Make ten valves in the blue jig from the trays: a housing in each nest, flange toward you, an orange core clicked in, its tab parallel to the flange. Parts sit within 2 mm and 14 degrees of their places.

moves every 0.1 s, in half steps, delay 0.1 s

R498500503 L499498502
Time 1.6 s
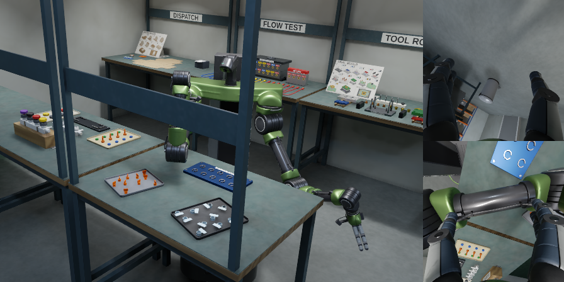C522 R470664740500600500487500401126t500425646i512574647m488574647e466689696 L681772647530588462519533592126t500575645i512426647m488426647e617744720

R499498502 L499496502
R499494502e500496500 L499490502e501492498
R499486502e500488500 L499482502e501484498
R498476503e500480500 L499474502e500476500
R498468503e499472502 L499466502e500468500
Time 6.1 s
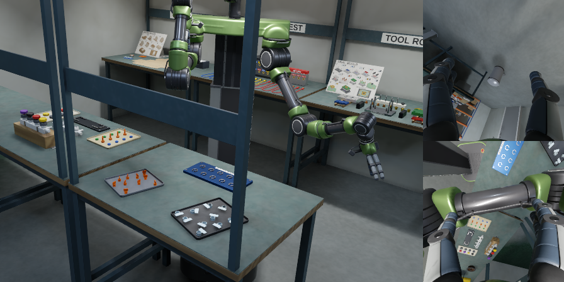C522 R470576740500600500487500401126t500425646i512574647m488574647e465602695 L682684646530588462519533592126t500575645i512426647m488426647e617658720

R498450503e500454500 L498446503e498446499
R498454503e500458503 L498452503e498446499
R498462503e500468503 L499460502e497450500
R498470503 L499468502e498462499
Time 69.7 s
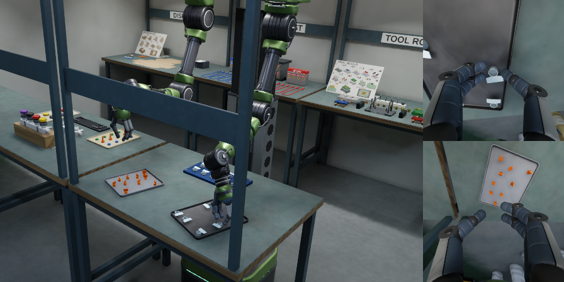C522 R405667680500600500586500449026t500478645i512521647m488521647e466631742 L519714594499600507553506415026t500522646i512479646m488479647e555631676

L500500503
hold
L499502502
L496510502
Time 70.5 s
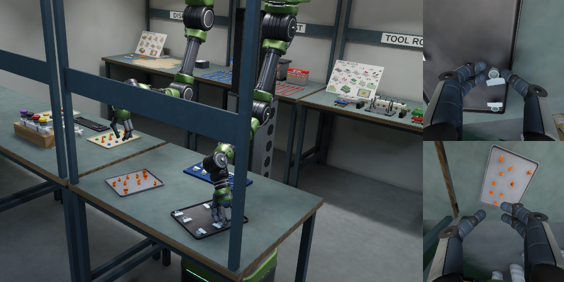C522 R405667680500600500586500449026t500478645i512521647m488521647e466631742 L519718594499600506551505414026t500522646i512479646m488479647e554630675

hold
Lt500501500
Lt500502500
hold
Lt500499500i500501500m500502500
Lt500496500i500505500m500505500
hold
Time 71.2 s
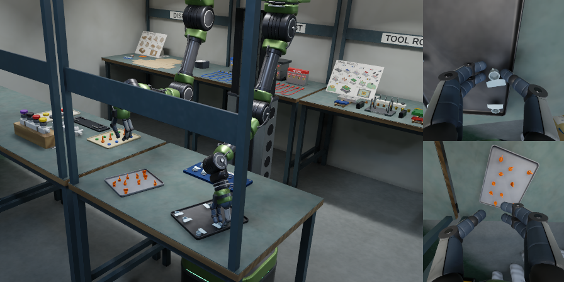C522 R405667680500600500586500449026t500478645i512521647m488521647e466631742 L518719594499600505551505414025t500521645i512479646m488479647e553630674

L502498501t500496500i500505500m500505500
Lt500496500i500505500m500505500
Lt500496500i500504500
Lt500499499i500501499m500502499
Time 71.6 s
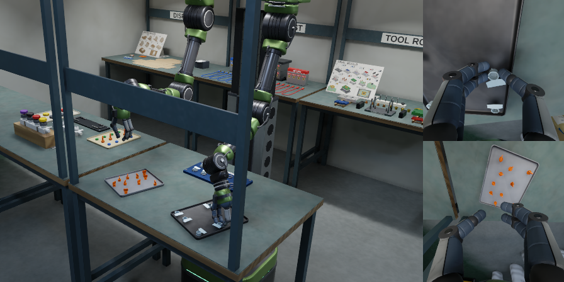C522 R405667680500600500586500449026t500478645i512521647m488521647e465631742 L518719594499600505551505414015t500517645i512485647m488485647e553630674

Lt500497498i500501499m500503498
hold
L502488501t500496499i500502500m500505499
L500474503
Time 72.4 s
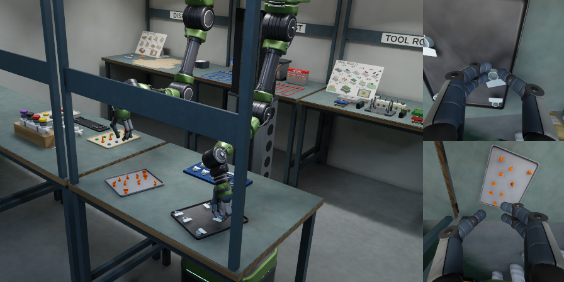C522 R405667680500600500586500449026t500478645i512521647m488521647e466631742 L518712597498600506559506420012t500516645i512488646m488485647e555631678

L499470635502390511500
L499482648498382516500
L500490653495380521500
L500494656492378524500
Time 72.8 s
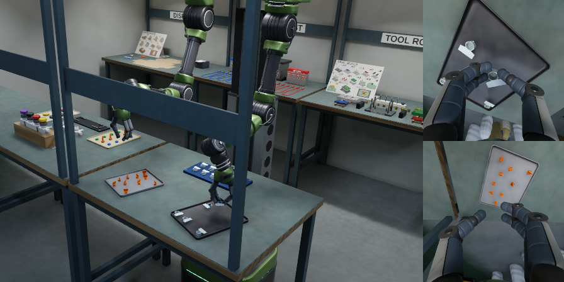C522 R405667680500600500586500449026t500478645i512521647m488521647e466631742 L518707619488599501594512468012t500516645i512489646m488485647e560635689

L502494654493378527500
L502496654494378528500
L500496653499380529500
L499498655504380525500
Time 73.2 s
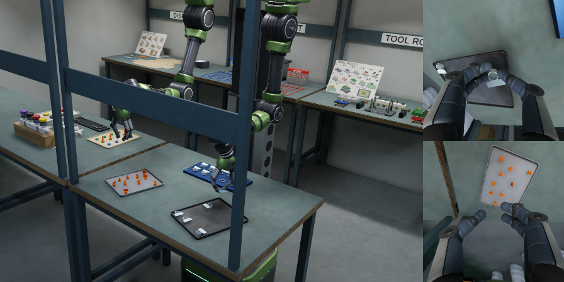C522 R405667680500600500586500449026t500478645i512521647m488521647e465631742 L517706640478596485593525526012t500516645i512489646m488485647e573638706

L497500654510378520500
L496502652516378512500
L496504652516378505500
L494506651517378497500
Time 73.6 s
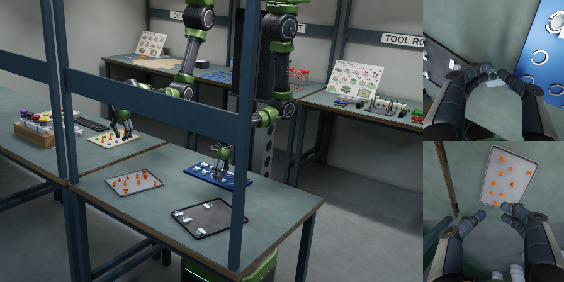C522 R405667680500600500586500449026t500478645i512521647m488521647e465631742 L516706668484595472544532584012t500516645i512489646m488485647e587636716

L494510654513378492500
L493516653509378487500
L496524635505390489500
L496530608503410492500
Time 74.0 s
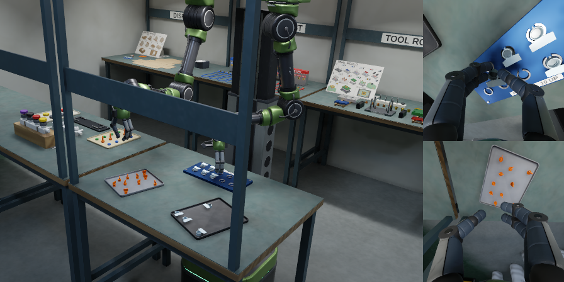C522 R405667680500600500586500449026t500478645i512521647m488521647e465631742 L516708692509596474482528594012t500516645i512489646m488485647e596635713

L497526572502440497500
hold
L498508516502486501500
Lm500506498
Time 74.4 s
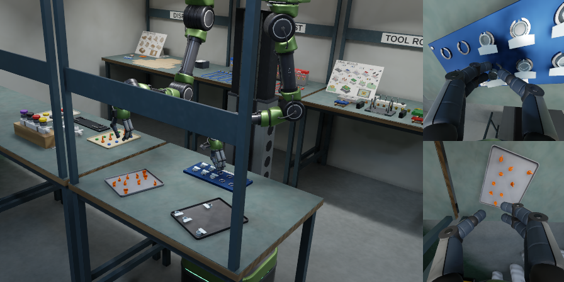C522 R405667680500600500586500449026t500478645i512521647m488521647e465631742 L516711704519596479453528584012t500516645i512489646m488485647e597635708

hold
hold
L503512500498502499500
L506522499
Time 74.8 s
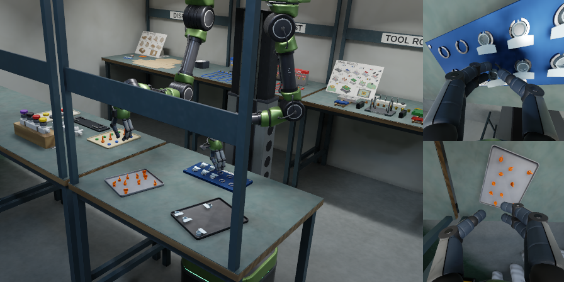C522 R405667680500600500586500449026t500478645i512521647m488521647e465631742 L516712704519596479451528583012t500516645i512489646m488485647e598635708

L504524501
L502518501
L502510501509500509500
L506504499516500519500
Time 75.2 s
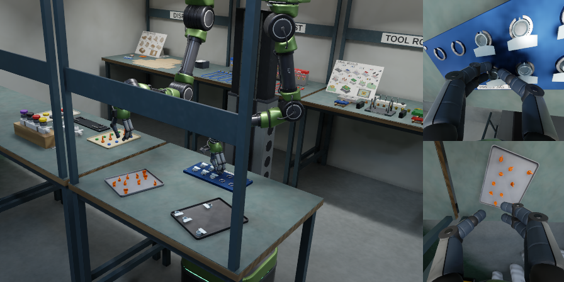C522 R405667680500600500586500449026t500478645i512521647m488521647e465631742 L516715704520596479452528583012t500516645i512489646m488485647e597635708

L508502496524500528500
L509502494525500530500
L507500497520500524500
hold
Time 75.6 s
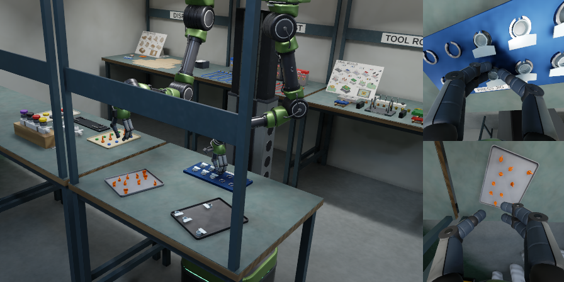C522 R405667680500600500586500449026t500478645i512521647m488521647e465631742 L517715703506599491449510586012t500516645i512489646m488485647e602633712

hold
L502504501
hold
hold
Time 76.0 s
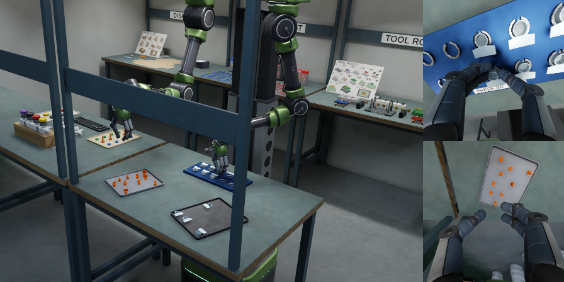C522 R405667680500600500586500449026t500478645i512521647m488521647e465631742 L517715703502600494449506586012t500516645i512489646m488485646e603632715

L500500503
hold
hold
L502500501
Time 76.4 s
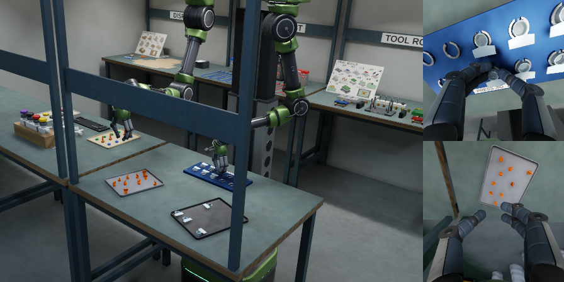C522 R405667680500600500586500449026t500478645i512521647m488521647e465631742 L517715703502600494449506586012t500516645i512489646m488485647e603632715

hold
hold
hold
hold
Lt500498500m500504499
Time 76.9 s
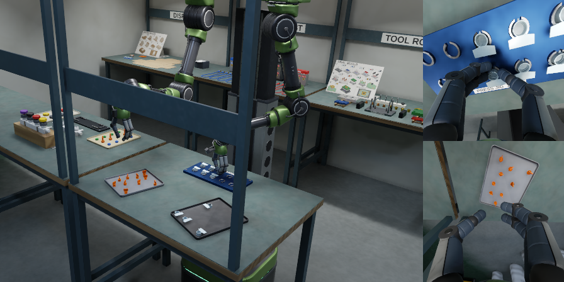C522 R405667680500600500586500449026t500478645i512521647m488521647e465631742 L517715703502600495449506586012t500516645i512489646m488485647e604632715

Lt500499500m500501500
Lt500501500i500499500m500499500
Lt500502500i500497500m500497500
Lt500503500i500496500m500496500
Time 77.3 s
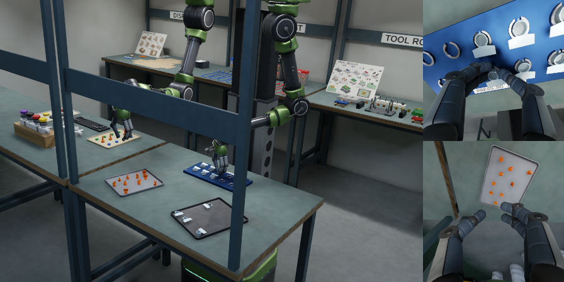C522 R405667680500600500586500449026t500478645i512521647m488521647e465631742 L517715703502600495449506586013t500517645i512488646m488484647e604632715

Lt500503500i500496500m500496500
Li500495500
Li500495501
Lt500501500
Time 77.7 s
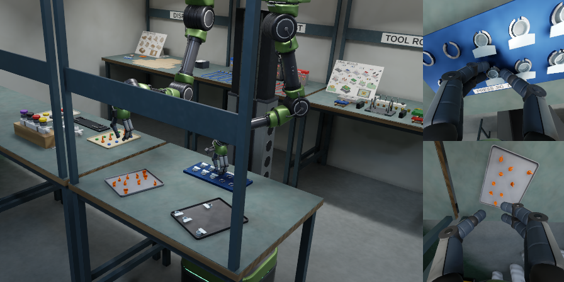C522 R405667680500600500586500449026t500478645i512521647m488521647e465631742 L517715703502600495449506586020t500520645i512484646m488480647e604632715

Lt500501500
L500494503
L502474501i500499500
L501454496499504502500
L499444474498518503500
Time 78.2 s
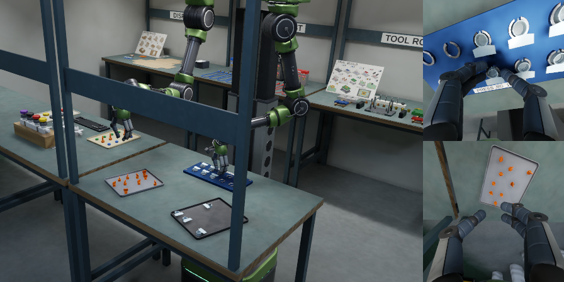C522 R405667680500600500586500449026t500478645i512521647m488521647e465631742 L517714703502600495449506586024t500521645i512481647m488480647e604632715

L493444445496538505500
L486454401493562503500
L479466366487582498500
L478476343475594497500
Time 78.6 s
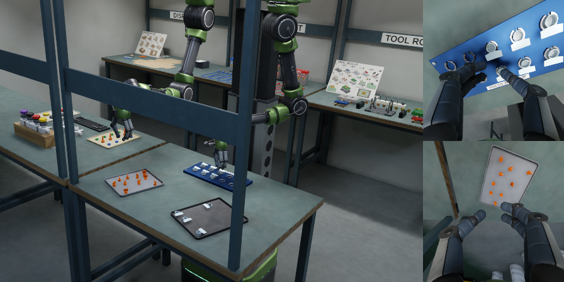C522 R405667680500600500586500449026t500478645i512521647m488521647e465631742 L516706698499600493460506592024t500521645i512480647m488480647e600633718

L479484334465598497500
L479488334455598494500
L479490334448596490500
L479494334450596481500
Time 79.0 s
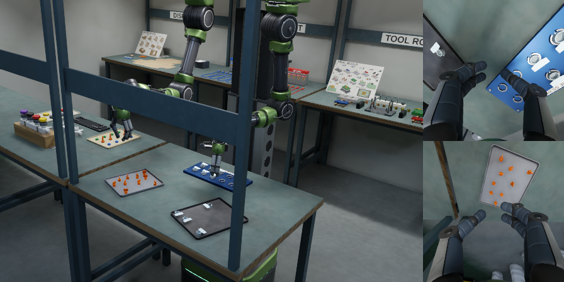C522 R405667680500600500586500449026t500478645i512521647m488521647e465631742 L512702672492598481511520597024t500521645i512480647m488480647e584637713

L478498333455596470500
L476502332465596460500
L475504331474596454500
L476504329478596455500
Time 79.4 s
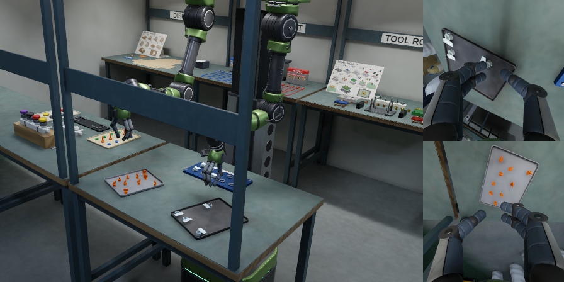C522 R405667680500600500586500449026t500478645i512521647m488521647e465631742 L507702640486591460567538563024t500521645i512480647m488480647e571638704

L477504328481598461500
L479504329481600469500
L480506330482602477500
L480516330486602482500
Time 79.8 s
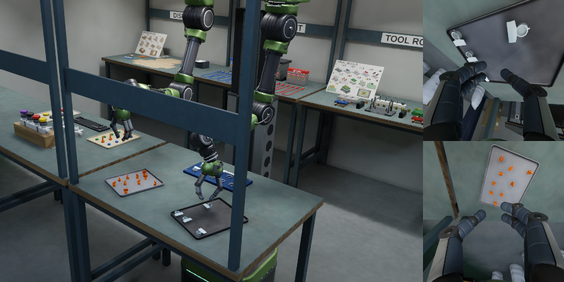C522 R405667680500600500586500449026t500478645i512521647m488521647e465631742 L503703611483590459596524513024t500521645i512480647m488480647e558635691

L481532335489600487500
L485554361496586492500
L489564396499568494500
L493548441501542498500
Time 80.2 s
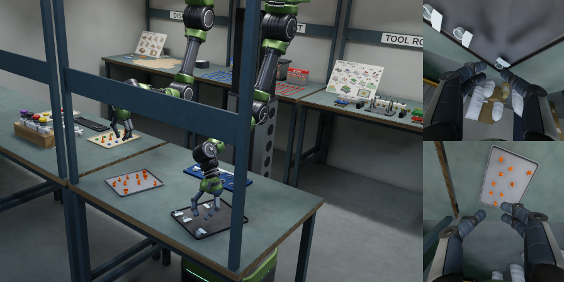C522 R405667680500600500586500449026t500478645i512521647m488521647e466631742 L499708584469590468590516459024t500521645i512480647m488480647e551630676

hold
L498506496
hold
hold
